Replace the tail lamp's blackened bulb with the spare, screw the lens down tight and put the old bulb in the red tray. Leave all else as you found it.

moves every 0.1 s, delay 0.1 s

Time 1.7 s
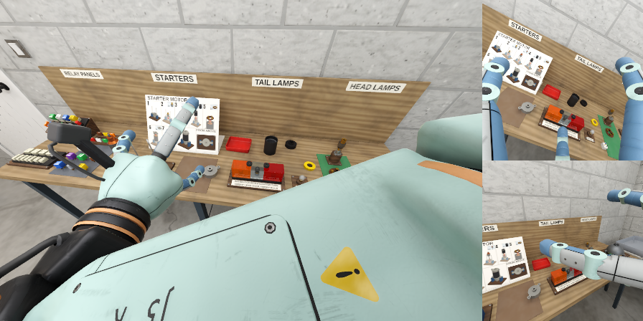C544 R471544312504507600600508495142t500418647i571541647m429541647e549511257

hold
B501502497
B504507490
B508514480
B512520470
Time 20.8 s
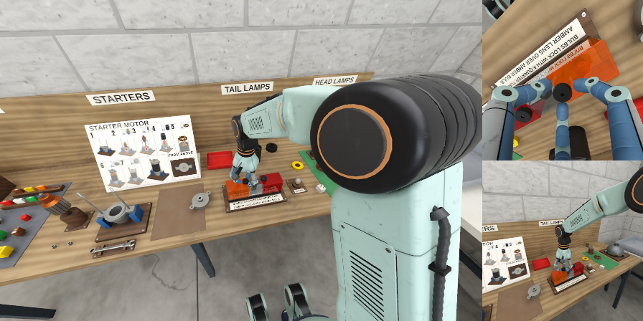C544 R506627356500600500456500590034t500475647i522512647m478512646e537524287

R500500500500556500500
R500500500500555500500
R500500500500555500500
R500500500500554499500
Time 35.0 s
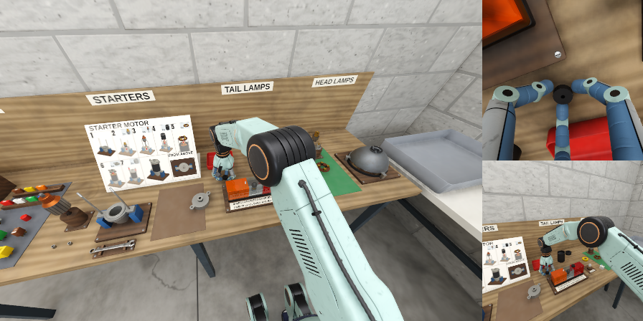C544 R482650381500600500421500562035t500475646i522512646m477513646e520553311

hold
hold
R500488500t500499500
R500475500
R500461500
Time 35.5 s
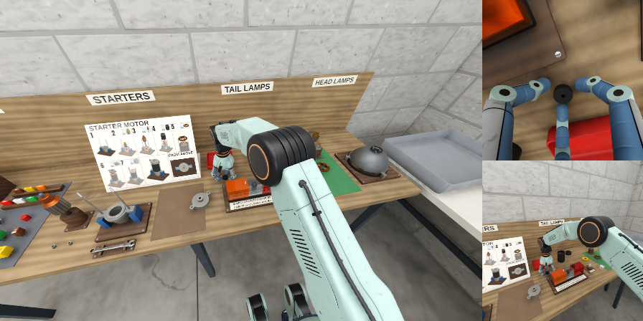C544 R482646381500600500421500562038t500473647i524513646m477513646e520551310

R500453500500501499500
R503450499500506499500
R506453498500514500500t500501500i499500500
R513466495500528500500i500500501
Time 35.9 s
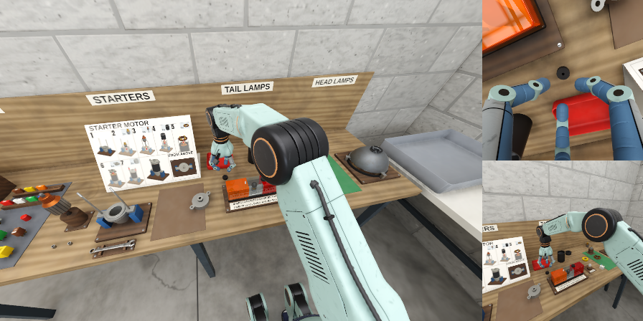C544 R483626380500600500426500567038t500472646i524513646m477513646e523544305

R519480491499541500500i500500501
R522490490499550500500i501500500
R523496489500553499500i500500499
R524500489500554499500
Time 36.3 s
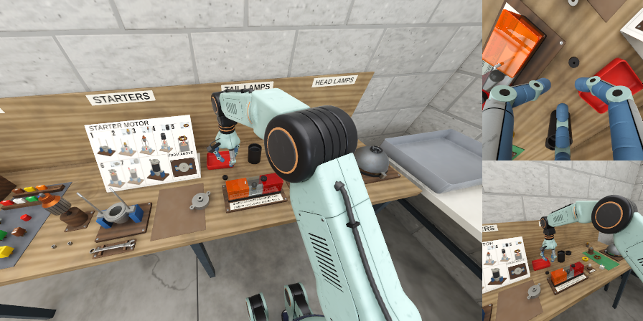C544 R491618377500600500479500598038t500473646i524514647m477513646e528537300

R524500489500554500500
R524500489500552500500
R524500489500553499500
R524500489500554499500
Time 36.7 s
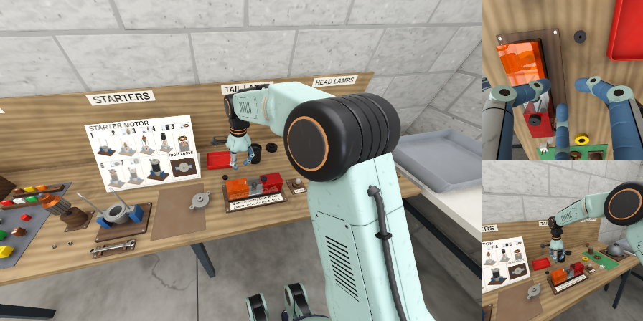C544 R501618372500600500556500583038t500473646i524514646m477513646e534530295

R524500489499554500500
R523500489500552500500
R523500489500553499500
R523500489500553499500
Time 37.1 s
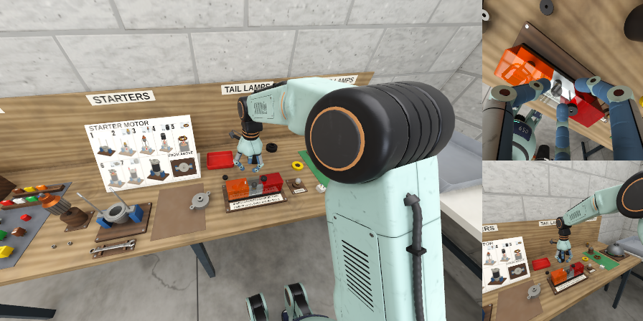C544 R512618367500600500599500516038t500473646i524514646m477513646e539526290

R524500489500553499500
R523501489500550499500
R520503491499544500500
R513510494499531500500
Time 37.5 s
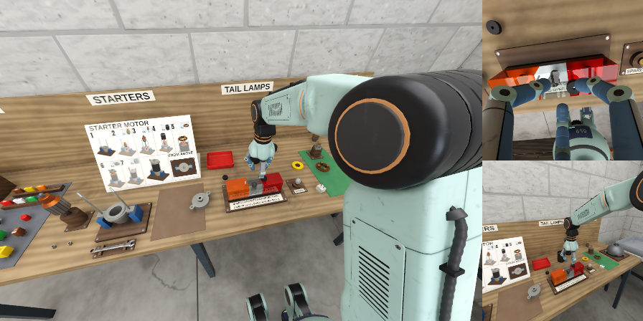C544 R522619362500600500583500444038t500473646i524514646m477513646e543522285

R507518496500518500500
R503519498500507499500
R501515500t500505500i496498500m504498500
R500508501500500500500i492495500
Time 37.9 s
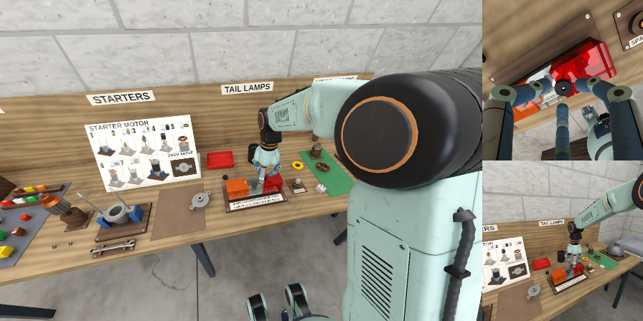C544 R525625361500600500567500425038t500474646i523514646m477513646e543523287

R500503500t500505500i497498500
Rt500505500i496498500m504498500
Ri497498500
Rm504498500
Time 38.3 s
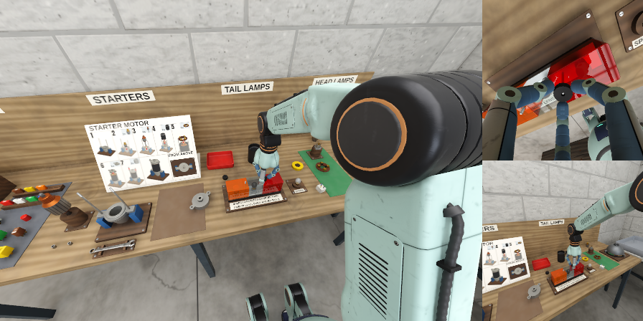C544 R525627361500600500567500425026t500480646i518510646m481511646e543523287

Rt500502499i497498499m503498499
Rt500508496i490494494m509494495
Rt500513494i484491491m515491492
Ri484491491m515492492
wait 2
R499499500500489500500m514491492
